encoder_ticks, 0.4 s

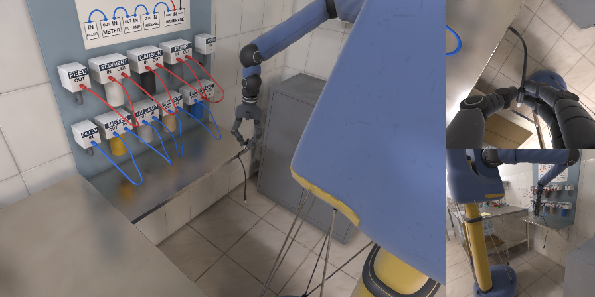R joints 86 39 -115 119 -64 -10 -49, 566 -151 933, -7 7 -99, -81 -59 2, 7, tips 0 -15 176, 15 14 178, -15 15 178. Torso joints 896. Base. Camera -124 678 1644, 58 -58 -57, -69 -73 4
3032,2491,742,3404,1317,1929,1491,7,0,-15,176,15,14,178,-15,15,178,896,0,0,2048

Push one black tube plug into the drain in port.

3095,2649,772,3448,1289,1989,1746,0,0,-1,170,15,3,174,-15,2,173,894,0,0,2048
